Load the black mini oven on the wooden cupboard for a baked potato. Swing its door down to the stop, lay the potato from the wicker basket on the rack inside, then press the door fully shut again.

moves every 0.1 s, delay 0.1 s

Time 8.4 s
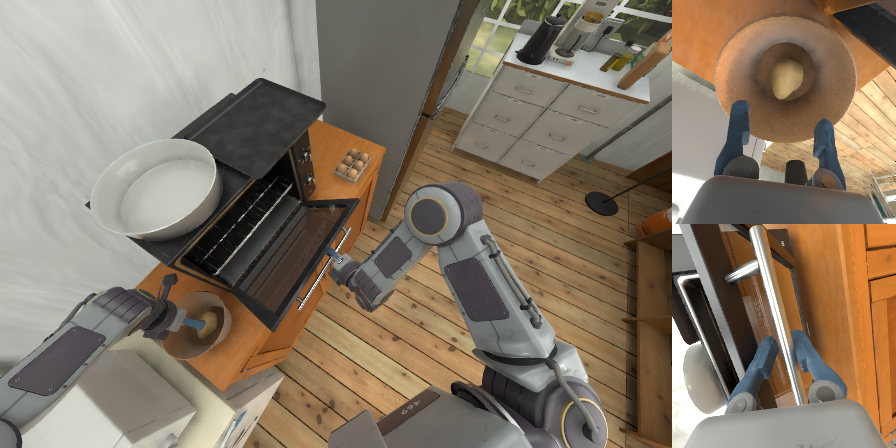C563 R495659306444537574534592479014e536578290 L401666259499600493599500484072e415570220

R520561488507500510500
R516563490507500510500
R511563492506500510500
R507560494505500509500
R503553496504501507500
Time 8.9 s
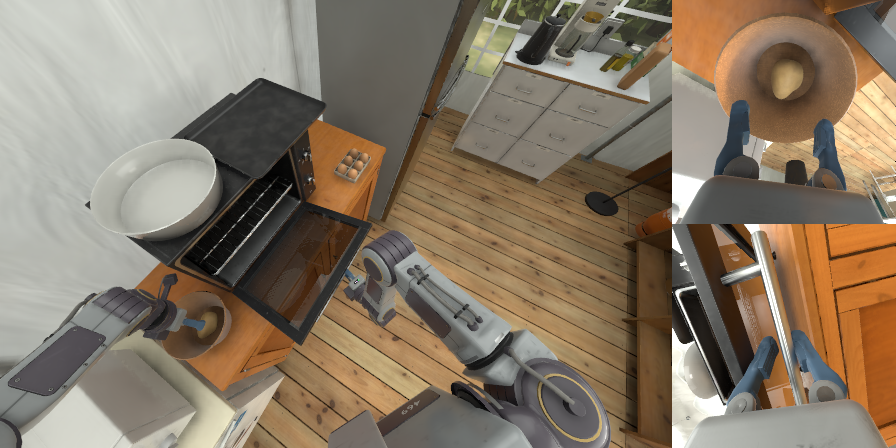C563 R503685302439520577519598489014e525610283 L401666259499600493599500484072e415570220

R501545498503501506500
R500534500502501504500
R500525501502500503500
R501515500
R501508501
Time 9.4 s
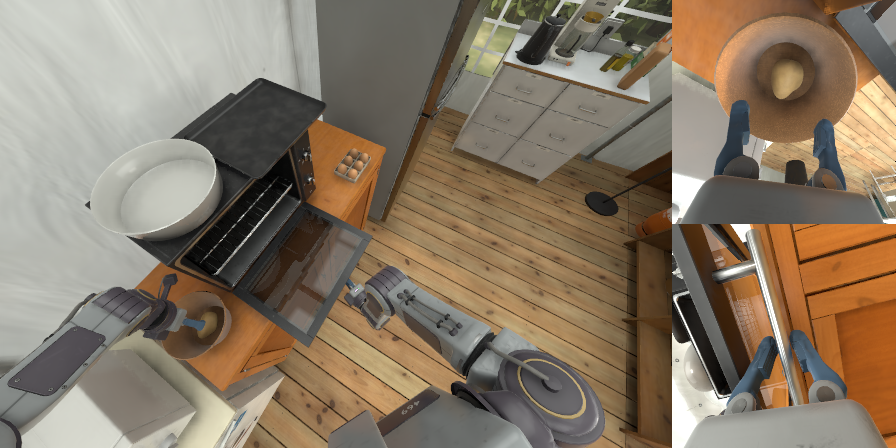C563 R503703301437509577508600495014e529631272 L401666259499600493599500484072e415570220

R501504501499501499500
hold
hold
L500510500500501500500
L500520501
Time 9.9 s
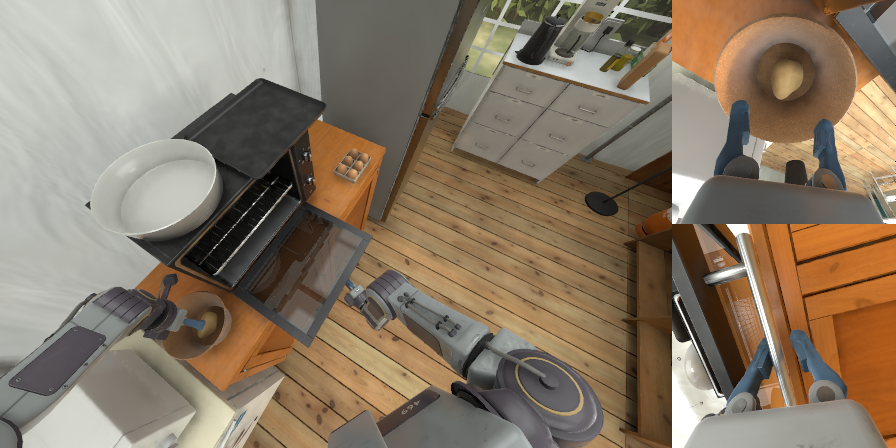C563 R504704301437508577508600496016e530632271 L401667259499600493599500484072e415570220

L501532501500502500500
L501538501500502500500e498529509
L501542500500502500500
L500543500501502500500
L500540500
